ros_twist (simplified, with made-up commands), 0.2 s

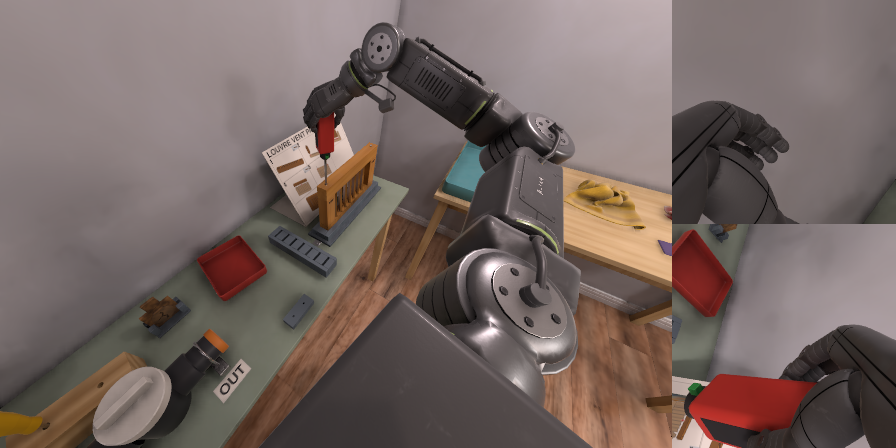R 518 -411 1199, 50 -25 -83, 38 92 -5, 35, tips 14 13 105, 15 61 105, 2 61 105, -11 61 102, -23 60 92. L 517 349 1214, 14 -1 -99, -99 9 -14, 63, tips 13 -2 104, 18 -77 105, 4 -77 105, -11 -77 102, -23 -76 91. Base. Head -44 47. Camera 109 -55 1438, 49 -47 -74, -70 -72 0

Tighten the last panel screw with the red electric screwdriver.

right_twist: {linear: {x: 0.000, y: 0.000, z: 0.000}, angular: {x: 0.00, y: 0.00, z: 0.00}}
right_gripper: {position: 0.020}
right_thumb: {thumb_x: 0.000, thumb_y: 0.000, thumb_z: 0.000}
right_index: {index_x: 0.000, index_y: 0.000, index_z: 0.000}
right_middle: {middle_x: 0.000, middle_y: 0.000, middle_z: 0.000}
right_ring: {ring_x: 0.000, ring_y: 0.000, ring_z: 0.000}
right_little: {little_x: 0.000, little_y: 0.000, little_z: 0.000}
left_twist: {linear: {x: 0.000, y: 0.000, z: 0.000}, angular: {x: 0.00, y: 0.00, z: 0.00}}
left_gripper: {position: 0.063}
left_thumb: {thumb_x: 0.000, thumb_y: 0.000, thumb_z: 0.000}
left_index: {index_x: 0.000, index_y: 0.000, index_z: 0.000}
left_middle: {middle_x: 0.000, middle_y: 0.000, middle_z: 0.000}
left_ring: {ring_x: 0.000, ring_y: 0.000, ring_z: 0.000}
left_little: {little_x: 0.000, little_y: 0.000, little_z: 0.000}
cmd_vel: {linear: {x: 0.000, y: 0.000}, angular: {z: 0.00}}
head: {pan: 0.00, tilt: 0.00}
